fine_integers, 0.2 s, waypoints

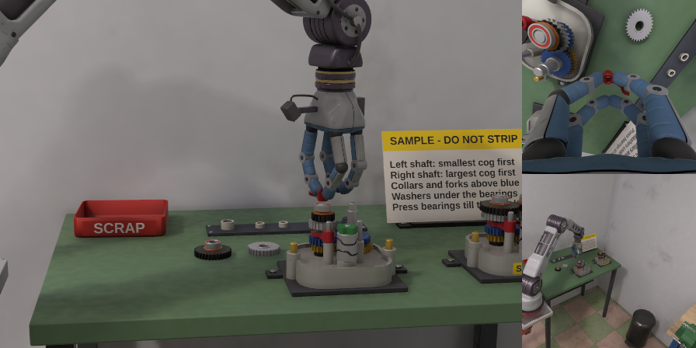R 869 278 106, 0 1 -100, -41 91 1, 10, tips 19 -14 146, 18 12 146, -18 6 144, -18 -6 144. Camera 581 -983 406, 14 97 -21, 99 -14 0
86904,27824,10623,6608,-30694,-147,1040,1859,-1400,14592,1842,1240,14551,-1842,551,14360,-1842,-559,14365

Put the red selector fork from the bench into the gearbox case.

87687,23474,12823,6724,-30662,-135,0,1858,-105,14049,1842,-540,13774,-1842,-682,13761,-1842,683,13762
